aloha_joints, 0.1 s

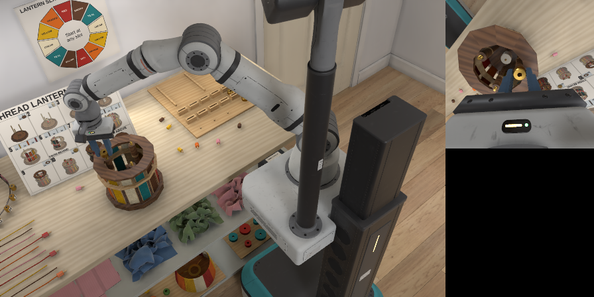R joints -52 41 75 0 63 -97, 457 502 195, 0 0 -100, 52 86 0, 27. Torso joints 505. Base. Camera -519 619 1092, 61 -33 -72, -56 -83 -9
[-0.902, 0.722, 1.313, 0.000, 1.108, -1.698, 0.24, 0.505, 0.000, 0.000, 0.000]

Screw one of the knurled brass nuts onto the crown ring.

[-0.902, 0.726, 1.316, 0.000, 1.101, -1.715, 0.00, 0.505, 0.000, 0.000, 0.000]
